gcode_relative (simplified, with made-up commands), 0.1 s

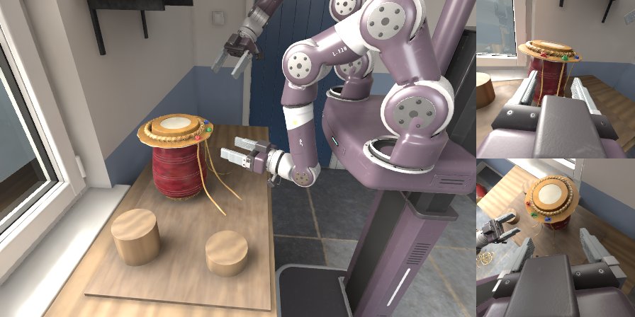R 466 -236 393, 46 54 -71, 75 -66 -1, 94. L 419 1 231, 91 -42 3, -42 -91 0, 70. Base. Camera 358 675 616, 5 -85 -53, -100 -8 2

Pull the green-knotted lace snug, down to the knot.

M2
